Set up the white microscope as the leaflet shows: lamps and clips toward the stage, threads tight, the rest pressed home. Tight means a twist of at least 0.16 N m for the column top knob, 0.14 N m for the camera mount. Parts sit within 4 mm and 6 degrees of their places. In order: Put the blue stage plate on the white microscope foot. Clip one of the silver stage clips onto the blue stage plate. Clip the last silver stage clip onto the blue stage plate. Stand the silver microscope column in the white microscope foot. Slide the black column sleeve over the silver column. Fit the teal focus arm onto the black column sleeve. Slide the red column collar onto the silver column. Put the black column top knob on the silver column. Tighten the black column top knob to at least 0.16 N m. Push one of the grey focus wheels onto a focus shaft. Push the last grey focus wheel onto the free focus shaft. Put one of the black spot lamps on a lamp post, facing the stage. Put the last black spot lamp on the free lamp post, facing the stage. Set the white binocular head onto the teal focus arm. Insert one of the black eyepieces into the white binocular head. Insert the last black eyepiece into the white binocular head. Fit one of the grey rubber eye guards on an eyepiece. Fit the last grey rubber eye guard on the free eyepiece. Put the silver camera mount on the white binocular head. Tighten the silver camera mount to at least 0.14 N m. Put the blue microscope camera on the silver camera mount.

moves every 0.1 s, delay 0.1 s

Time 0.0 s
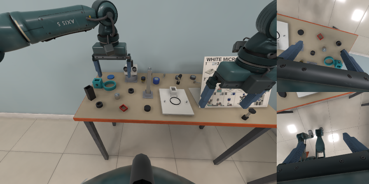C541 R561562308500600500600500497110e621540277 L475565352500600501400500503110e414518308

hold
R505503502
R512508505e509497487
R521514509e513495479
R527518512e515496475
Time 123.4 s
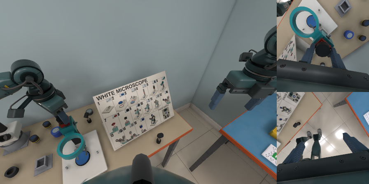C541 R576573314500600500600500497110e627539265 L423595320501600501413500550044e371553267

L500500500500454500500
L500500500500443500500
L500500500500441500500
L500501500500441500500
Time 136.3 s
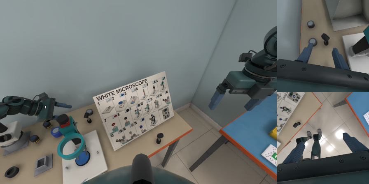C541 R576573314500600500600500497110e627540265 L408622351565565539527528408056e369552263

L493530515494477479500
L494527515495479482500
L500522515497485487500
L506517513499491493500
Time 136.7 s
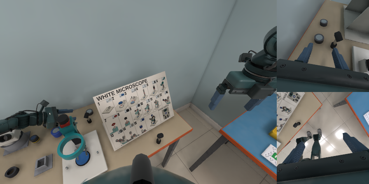C541 R576573314500600500600500497110e627540265 L405635357567549556562506422056e373563266

L506509509500496497500
hold
hold
hold
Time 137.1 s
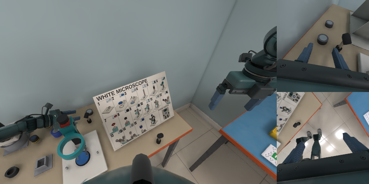C541 R576573314500600500600500497110e627540265 L406640361565545561568500427056e376569269

L507502506
L514504513
L518508516
L517511516
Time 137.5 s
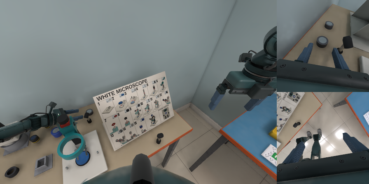C541 R576573314500600500600500497110e627540265 L410641365565545561568500427056e378570271

L517512516
L516511516
L515510515
L512509512
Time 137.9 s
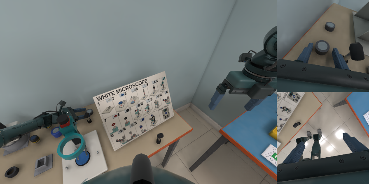C541 R576573314500600500600500497110e627540265 L416645370565545561568500427056e385575277

L507506507
hold
hold
L500499499500500500460
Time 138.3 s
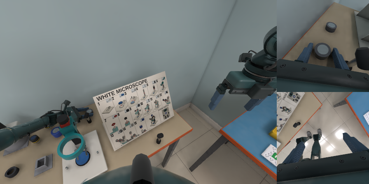C541 R576573314500600500600500497110e627540265 L420648374565545561568500427056e389578280

L500500500500500500460
L500500500500500500460
L500500500500500500460
L500500500500500500490
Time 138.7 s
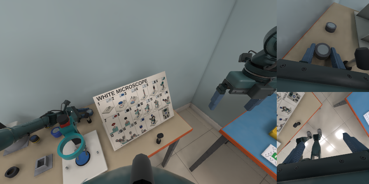C541 R576573314500600500600500497110e627540265 L420648374565545561568500427043e389577280

L500500500500500500490
L500500500500500500490
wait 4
L500490500
L500478500499500501500
L499465502498498506500e475467495
L499457502497498510500e473454495
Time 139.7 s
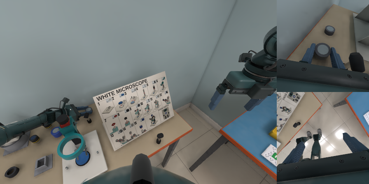C541 R576573314500600500600500497110e627540265 L420642374564547561568501427043e386574279

L498454501496497513500e477449497
L497455502496496514500e484450498
L498456503496496514500e491451502
L498457503496497513500e496451504
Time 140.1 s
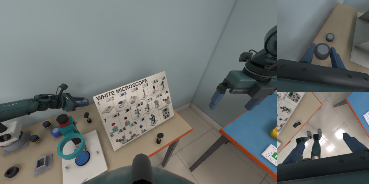C541 R576573314500600500600500497110e627540265 L419622375550561561571511430043e376553278

L497457503496497513500
L497455502496496515500e501459501
L497450502496495516500e500473497
L495446503495494518500e500484497
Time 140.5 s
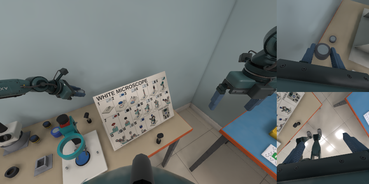C541 R576573314500600500600500497110e627540265 L418603375534573559571522433043e375533279

L494442504495494519500
L498444499495494520500
L505447491494494521500
L514462477494494522500
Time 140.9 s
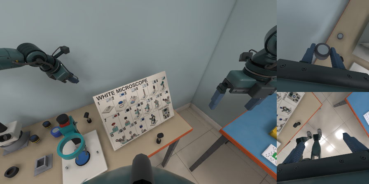C541 R576572314500600500600500497110e627540265 L417580375507583556568537437043e376524278

L523482463494495522500
L526505456495495521500
L524522457495495521500
L522534460495494521500e526499531
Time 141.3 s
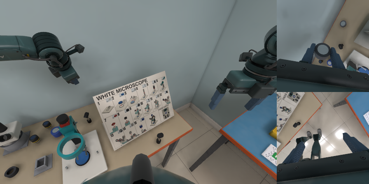C541 R576573314500600500600500497110e627540265 L426575359476583550559553439043e382515282

L519540463495495520500
L518543465495495519500
L517543465496495518500
L516540467496495517500
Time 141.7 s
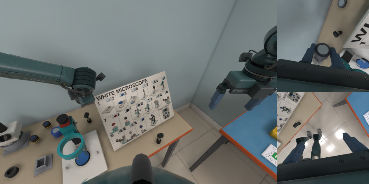C541 R576573314500600500600500497110e627540265 L434592344449575542546565439043e396516297

L515537469496496516500
L509529474497497513500
L500518480498498508500
L495509488499499504500e506505503
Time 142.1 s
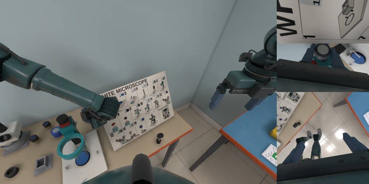C541 R576573314500600500600500497110e627540265 L438606331432564536535571438043e414526310

Le503500501
hold
hold
hold
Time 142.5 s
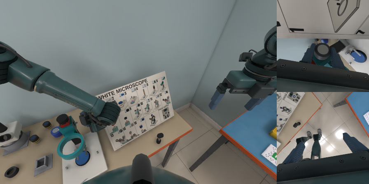C541 R576573314500600500600500497110e627540265 L437608329430563535533571438043e416527310

L499500499
L497501497500499500500
L496502496
L495502496
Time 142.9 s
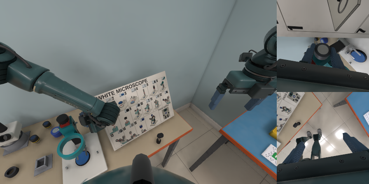C541 R576573314500600500600500497110e627540265 L436608329430563534534571439043e415527310

L495501497
L495500497
L495500497
L495500497
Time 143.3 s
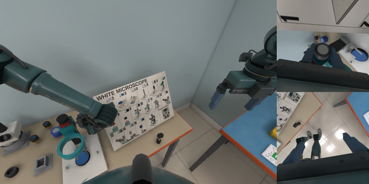C541 R576573314500600500600500497110e627540265 L434608327430563534534571438043e414528310

L495500497
L494501496
L494501497
L495501497
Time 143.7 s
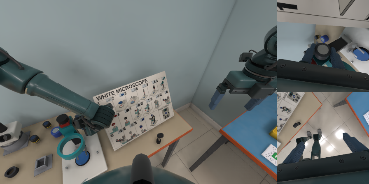C541 R576573314500600500600500497110e627540265 L432608326430563535534571439043e412527309

L496501497
L497501498
L497501498
hold
hold
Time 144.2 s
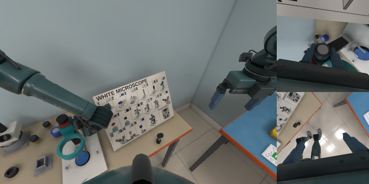C541 R576573314500600500600500497110e627540265 L431608325430563535534571439043e410527308

L500501500
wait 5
L498501498
L497501498
hold
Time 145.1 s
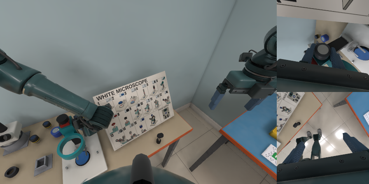C541 R576573314500600500600500497110e627540265 L431608326430562534533571438043e411527309

L497501498
hold
hold
L498501498
L499501499500499500514
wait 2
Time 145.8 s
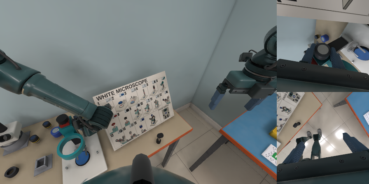C541 R576573314500600500600500497110e627540265 L431608326430563535533571439043e410527308

hold
L502499500
L507493497
L515487493
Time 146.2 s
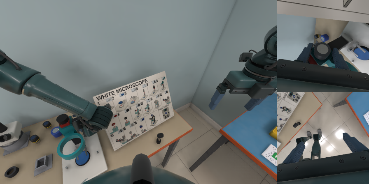C541 R576573314500600500600500497110e627540265 L431608325430563534534571439057e411527308

L523480489
L526475489500500499500
L523469498500499497500e514473499
L516463509502498493500e503463491
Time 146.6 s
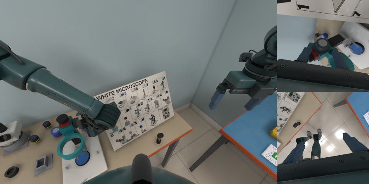C541 R576573314500600500600500497110e627540265 L438602322430563534534571439057e415524310

L508460522503497489500e484466483
L500459532503496487503
L496462540503496485500
L496467545504496485500
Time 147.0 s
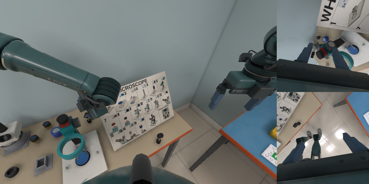C541 R576573314500600500600500497110e627540265 L444584329439571534547567443060e411511304

L496477550504496485500
L496489554503496484505
L495505555503495484500
L496519552503494484500
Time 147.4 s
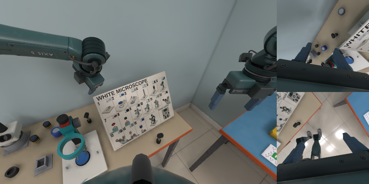C541 R576573314500600500600500497110e627540265 L442574350455582534565557449065e402510299

L498536542502494484500e499524508
L499549531502495484500e497528507
L500556523502495484500e496531506
L500558518501495485504
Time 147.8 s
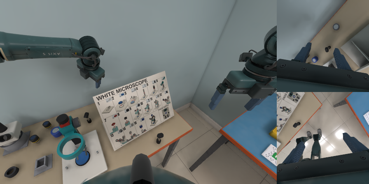C541 R576573314500600500600500497110e627540265 L441586369472590533580540456065e401520302

L501559516501495485500
L502559516501495485500
L502559516501494485500
L502558515500495486504
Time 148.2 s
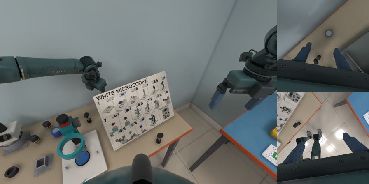C541 R576572314500600500600500497110e627540265 L441607376488594532590524463065e401534304

L502555514500495487500
L502550513501496488500
L503540510501497492500
L503529507500499496500
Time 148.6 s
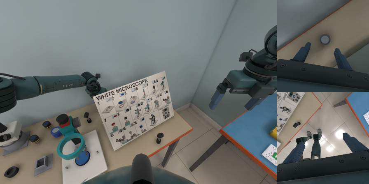C541 R576572314500600500600500497110e627540265 L442632384507594532596503471069e405550306

L504516503500500498503
hold
L500501499500500500494
hold
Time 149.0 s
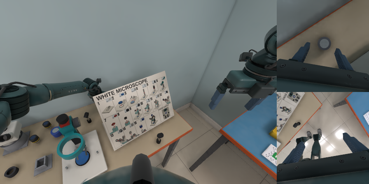C541 R576573314500600500600500497110e627540265 L443640386510594533596499472072e408556306

hold
hold
hold
L504506503
L506512505501500500496
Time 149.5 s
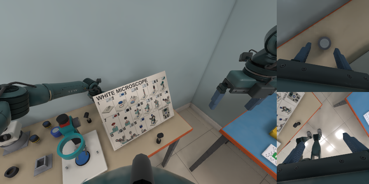C541 R576572314500600500600500497110e627540265 L443640386510594532596500472066e408556306

L506516506
L504517506500500500492
L503515506500500500500
L501513504
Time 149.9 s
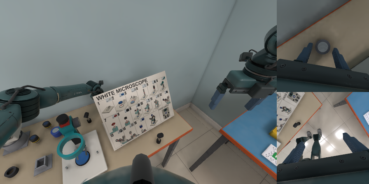C541 R576572314500600500600500497110e627540265 L445646388510594533596500472058e414561308

L500507502
L501502501
hold
L500500500500500500460
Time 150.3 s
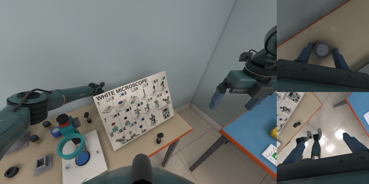C541 R576572314500600500600500497110e627540265 L445649389510594533596500472058e418563308

L499500500500500500460
L499500500500500500460
L500500500500500500460
L500500500500500500490
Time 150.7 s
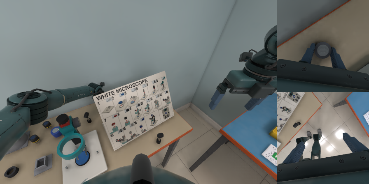C541 R576572314500600500600500497110e627540265 L445649389510594533596500472044e418563308

L500500500500500500490
L500500500500500500490
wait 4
L500489500
L498478498500498499500
L492471488498492493500
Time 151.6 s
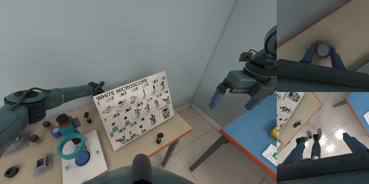C541 R576573314500600500600500497110e627540265 L445646389510594533596500472043e417562308

L485470477495486486500e456477485
L478469470493481480500
L476470466492478477500
L476471465491477476500
